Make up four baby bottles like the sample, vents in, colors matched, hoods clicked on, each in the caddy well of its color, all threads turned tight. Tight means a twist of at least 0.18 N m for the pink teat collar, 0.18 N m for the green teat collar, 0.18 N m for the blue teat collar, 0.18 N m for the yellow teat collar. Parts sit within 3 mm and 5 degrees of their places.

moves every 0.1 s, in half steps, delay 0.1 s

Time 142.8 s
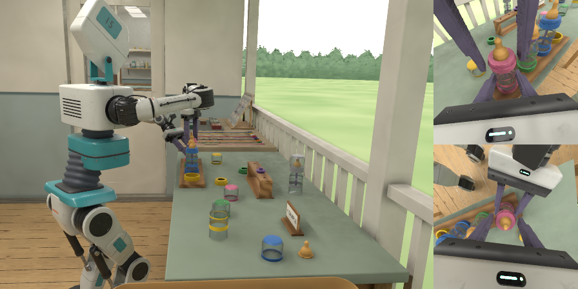C513 R466595683500600500524500597070e486532611 L468611682568557454444500417054e350563731

R500500500498398501500
R500500500500404500500
R499500498500440500500
R500500500500478500500
R500500500
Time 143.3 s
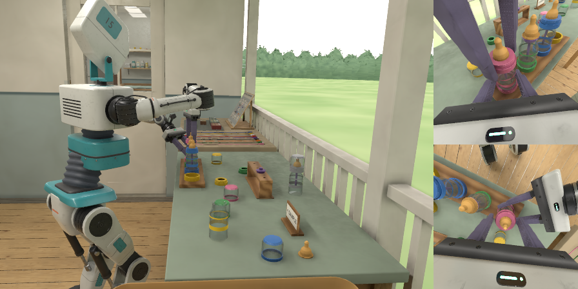C513 R466595683500600500459500591070e486533611 L468611682568557454444500417054e350563731

R500500500500502500460
R500500500500502500460
R500500500500500500460
R500500500500500500460
R500500500500500500490
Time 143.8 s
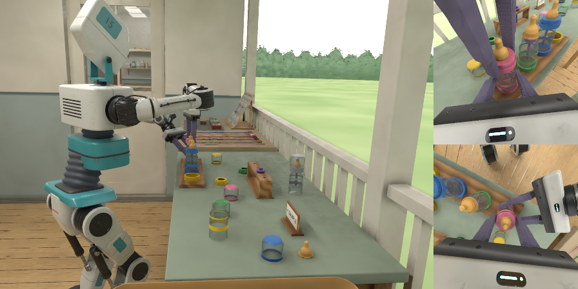C513 R466595683500600500460500591056e486533611 L468611682568557454444500417054e350563731

R500500500500500500490
R500500500500500500490
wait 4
R500500500500544500504 L499500498500500500504
R500500500500590500500
R500500500500606500500
R500500500500606500500
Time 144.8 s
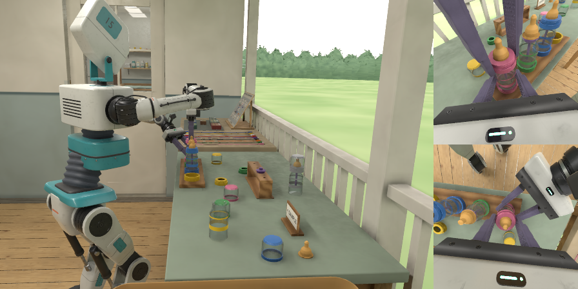C513 R466595683500600500512500599057e485533611 L468611682568557454444500417054e350563731

R500500500500606500500e499484496
R500500500500606500500
R500500500500606500500
R500500500500606500500
R500500500500606500500
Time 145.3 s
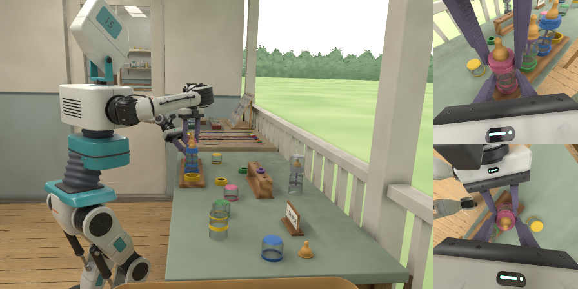C513 R466596683500600500590500543057e485530611 L468611682568557454444500417054e350563731

R500500500500608500500
R500500500500608500500
R500500500500606500500
R500500500500606500500
R498500501500606500500
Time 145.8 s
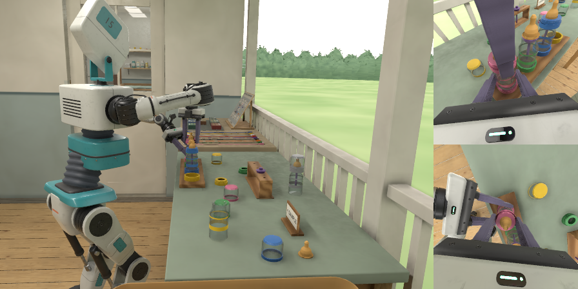C513 R466596683500600500584500446057e485528610 L468611682568557454444500417054e350563731

R498500501500606500500e496482499
R498500501500606500500
R500500500500606500500
R500500500500610500500
R500500500500612500504
